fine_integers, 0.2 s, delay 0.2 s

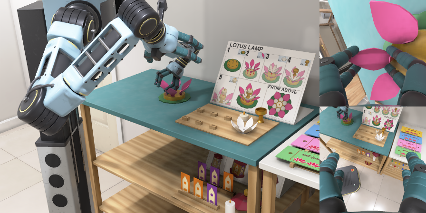R 344 -273 459, 25 78 -57, 96 -26 5, 112, tips 19 -66 131, 19 66 131, -19 66 131, -19 -66 131. L 209 546 67, -62 -28 -74, 67 31 -68, 46, tips 19 31 131, 19 -31 131, -19 -31 131, -19 31 131. Base. Camera 436 -1296 739, -12 91 -38, 99 11 -6
34360,-27316,45901,-18900,-14800,-10298,11170,1858,-6585,13116,1857,6568,13122,-1857,6568,13122,-1857,-6569,13122,20877,54614,6677,-14011,-22005,8551,4575,1909,3065,13112,1857,-3130,13066,-1857,-3051,13113,-1857,3079,13063,0,0,0

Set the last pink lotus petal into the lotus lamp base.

34361,-27316,45901,-18898,-14804,-10309,11170,1858,-6583,13116,1857,6567,13123,-1857,6567,13123,-1857,-6567,13123,20832,54653,5933,-14023,-22018,8535,3105,1893,2846,13088,1857,-2733,13006,-1857,-2747,13080,-1857,2626,12994,-2,1,3
